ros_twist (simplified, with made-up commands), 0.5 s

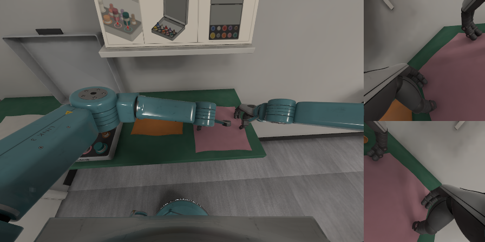R 515 -276 17, 0 0 -100, 100 4 0, 47, tips 15 16 124, 21 78 125, 4 78 125. L 508 -77 17, 0 0 -100, -100 -4 0, 47, tips 15 -16 124, 21 -78 126, 4 -78 125. Base. Camera 176 0 490, 59 0 -81, 0 -100 0

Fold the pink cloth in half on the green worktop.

right_twist: {linear: {x: 0.000, y: 0.000, z: -0.012}, angular: {x: 0.00, y: 0.00, z: 0.00}}
right_gripper: {position: 0.047}
right_thumb: {thumb_x: 0.000, thumb_y: 0.000, thumb_z: 0.000}
right_index: {index_x: 0.000, index_y: 0.000, index_z: 0.000}
right_middle: {middle_x: 0.000, middle_y: 0.000, middle_z: 0.000}
left_twist: {linear: {x: 0.000, y: 0.000, z: -0.012}, angular: {x: 0.00, y: 0.00, z: 0.00}}
left_gripper: {position: 0.047}
left_thumb: {thumb_x: 0.000, thumb_y: 0.000, thumb_z: 0.000}
left_index: {index_x: 0.000, index_y: 0.000, index_z: 0.000}
left_middle: {middle_x: 0.000, middle_y: 0.000, middle_z: 0.000}
cmd_vel: {linear: {x: 0.000, y: 0.000}, angular: {z: 0.000}}
